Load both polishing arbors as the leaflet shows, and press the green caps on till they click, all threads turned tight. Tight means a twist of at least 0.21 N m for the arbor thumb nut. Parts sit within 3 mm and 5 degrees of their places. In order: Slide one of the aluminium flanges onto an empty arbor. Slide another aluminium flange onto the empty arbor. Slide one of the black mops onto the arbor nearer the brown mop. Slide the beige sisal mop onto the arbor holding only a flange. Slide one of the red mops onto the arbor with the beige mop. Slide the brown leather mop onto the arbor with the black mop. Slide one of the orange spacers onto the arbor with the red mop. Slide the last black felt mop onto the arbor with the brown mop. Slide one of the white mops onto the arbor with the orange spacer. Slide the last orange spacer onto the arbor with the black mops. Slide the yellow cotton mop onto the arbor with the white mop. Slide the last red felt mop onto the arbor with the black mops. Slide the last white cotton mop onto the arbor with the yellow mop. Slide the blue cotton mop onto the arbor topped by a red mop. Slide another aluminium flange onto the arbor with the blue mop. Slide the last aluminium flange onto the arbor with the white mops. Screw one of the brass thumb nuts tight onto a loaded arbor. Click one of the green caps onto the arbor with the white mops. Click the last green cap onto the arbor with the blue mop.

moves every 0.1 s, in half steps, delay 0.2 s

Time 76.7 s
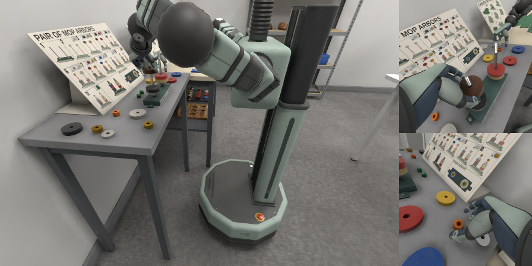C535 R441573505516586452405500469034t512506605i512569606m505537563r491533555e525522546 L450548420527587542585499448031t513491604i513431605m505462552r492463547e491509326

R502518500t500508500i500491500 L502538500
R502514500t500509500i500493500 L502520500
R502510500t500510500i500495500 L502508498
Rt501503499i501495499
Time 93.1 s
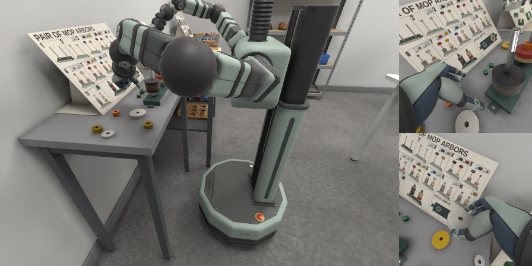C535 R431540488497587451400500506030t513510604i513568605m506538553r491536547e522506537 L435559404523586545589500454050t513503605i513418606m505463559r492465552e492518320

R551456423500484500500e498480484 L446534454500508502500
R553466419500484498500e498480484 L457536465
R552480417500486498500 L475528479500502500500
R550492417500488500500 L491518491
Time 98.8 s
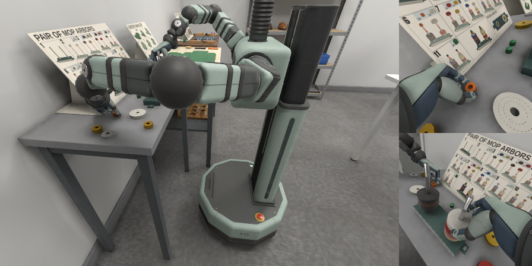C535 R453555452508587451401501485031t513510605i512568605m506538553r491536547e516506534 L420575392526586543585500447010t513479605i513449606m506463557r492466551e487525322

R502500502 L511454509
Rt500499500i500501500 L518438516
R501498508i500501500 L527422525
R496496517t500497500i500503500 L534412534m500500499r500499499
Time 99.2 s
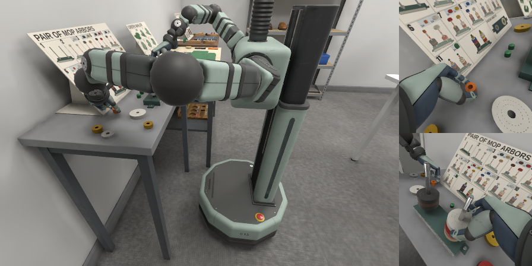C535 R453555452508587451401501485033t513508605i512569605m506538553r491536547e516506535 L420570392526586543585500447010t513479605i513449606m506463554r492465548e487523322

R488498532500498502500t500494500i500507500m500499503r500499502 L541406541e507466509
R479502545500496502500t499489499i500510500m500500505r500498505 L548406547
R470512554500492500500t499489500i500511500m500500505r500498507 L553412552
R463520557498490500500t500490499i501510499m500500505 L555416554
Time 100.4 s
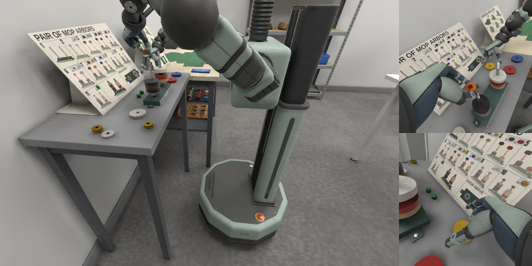C535 R435567479515586452405500469057t513492604i513586605m506536562r492534555e515517539 L449529420526587542585500447011t513479605i513449606m506462552r492464547e493502330

hold
R502500500
hold
R502500500500498500500
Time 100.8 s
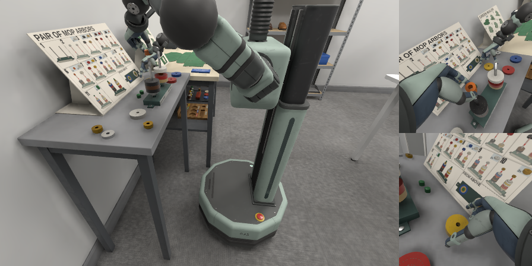C535 R432572482515587452405500469057t513492604i513586605m506536562r492534555e513519539 L449530421526587542585500447011t513479605i513449606m506462552r492464547e493502330

hold
hold
hold
R502512498t500505501i500494501 L500506498
R502528498t500508501i500491501 L500512496
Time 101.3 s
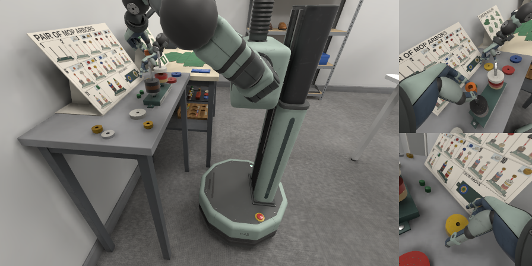C535 R432572482516587452405500468057t513492604i513586605m506536562r492534555e513519539 L449530421527587542585500447011t513479605i513449606m506462552r492464547e492502330

R502530498t500511500i500488500 L500516496
R502518500t500510500i500489500 L502514498
R502508500t500509500i500489500 L504508500
R502502500t500509500i500495500
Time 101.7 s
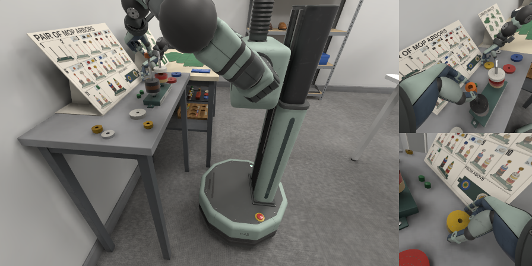C535 R432577482516586452405500468042t513501605i513575605m506536562r492534555e513521539 L449532421527587542585500447011t513479605i513449606m506462552r492464547e492503329

Rt500509500i500495500 L502500500
Rt500501500i500497500
Rt500503500i500492500m500500498r500500498
Rt501506500i501489499m500500497
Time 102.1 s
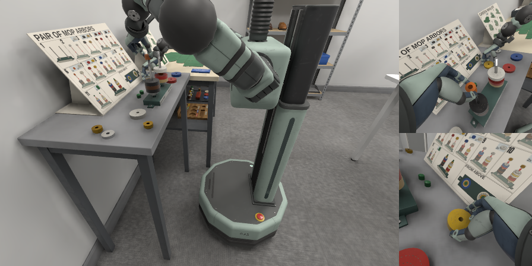C535 R432578482516586452405500468033t513508605i513570605m506536562r492534555e512521539 L449533421527587542585500447011t513479605i513449606m506462552r492464547e492503329

Rr500500497
Rt501510499i501490499m500500497
Rt500511499m500500497r500500498
Rr500500498
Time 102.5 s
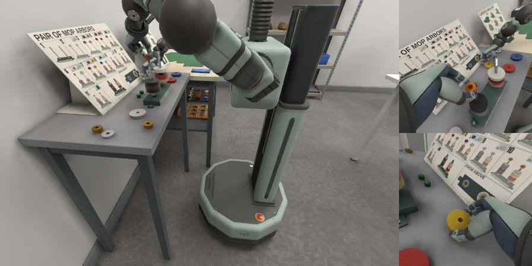C535 R432578482516586452405500468033t513506605i513567605m506536559r492534553e512521539 L449533421527587542585500447011t513479605i513449606m506462552r492464547e492503329

Rt500512499i501489499m500500497r500500498 L502502500t502487497i502512496
R504488498t501516498i501484497r500500498 L502514500t503483495i503516493
R505472495t501517498m500500497r500500498 L502532498i503517493
R507452491t501519498i501481497r500501498e504488500 L502552498t502481495i503518493e487530490
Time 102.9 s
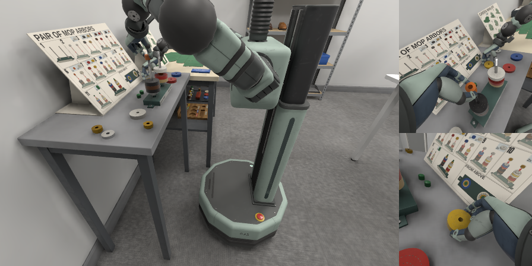C535 R432578482516586452405500468031t513508605i513567605m506537556r492534551e512521539 L449534421526587542585500447010t513479605i513449606m506462552r492464547e492503329

R510436487m500501498r500501498 L502566498
R516420480 L502564500500498502500
R521406471 L502556500
R528398462r500501499 L502538500
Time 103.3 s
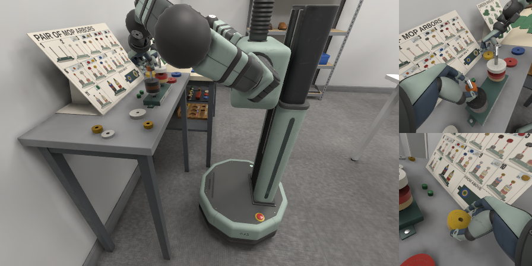C535 R434567480516586452405500468030t513509605i512566605m506537553r492535548e514518539 L449545421526587542585500447010t513479605i515450606m506462552r492464547e490508327

R529400458 L502520500
R535402453 L502508500t502483495i501517493
R538408447 Li501516494
R543418438 Lt503484495
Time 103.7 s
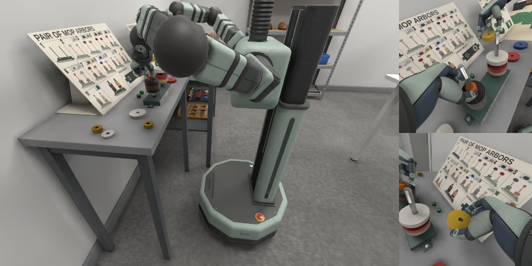C535 R439546472515587452405500468029t513509605i512565605m506537553r492536547e517509537 L449553421526587542585500448010t513479605i515450606m506462552r492464547e489512326

R548432430e501466476 Lt502484496i502515495
R546464432e498480482
R537494443e495490489
R524506463500502500500e493496493 Lt501486496
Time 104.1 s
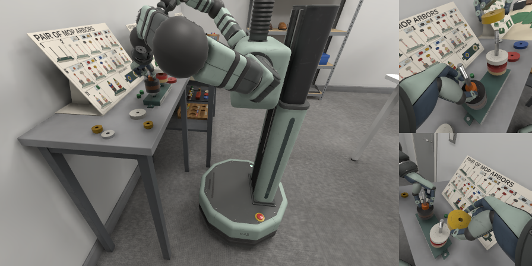C535 R448530458515587453405500468029t513509605i512565605m506537553r492536547e519500532 L449553421526587542585500448010t514479605i513449606m506462552r492464547e489512326

R512508480 Lt501487497i502514495
R505506493 Lt501488497i502512496
hold
Lt501489497i502511496
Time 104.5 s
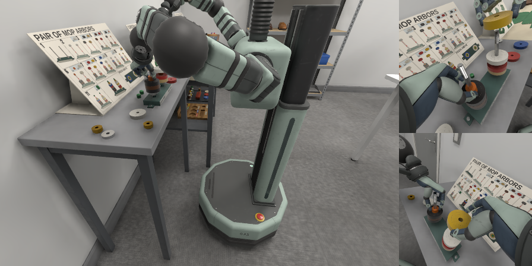C535 R452531451515587453405500469029t513509605i512565605m506537553r492536547e518499531 L449553421526587542585500448010t514479605i513449606m506463552r492464547e489512326

hold
hold
Lt501486497i502513496
Lt501482495i503516494
Lt501481494i503517493
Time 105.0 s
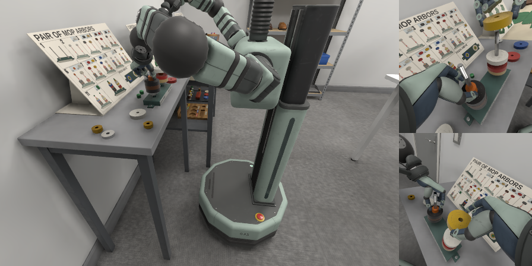C535 R452531451515587453405500469029t513509605i512565605m506537553r492536547e518499531 L449553421526587542585500448011t514479605i513449606m506463552r492464547e489512326

Rt500518497 Lt501483495
R502500500 Li502516494
hold
R502506500
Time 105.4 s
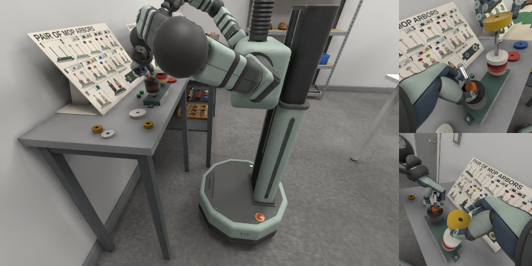C535 R452531451515587453405500469029t513509605i512565605m506537553r492536547e518499531 L449553421526587542585500448010t513479604i514450606m506463552r492464547e489512326

R502514502
R502518502 Lt502484496
R502516502
R502508500
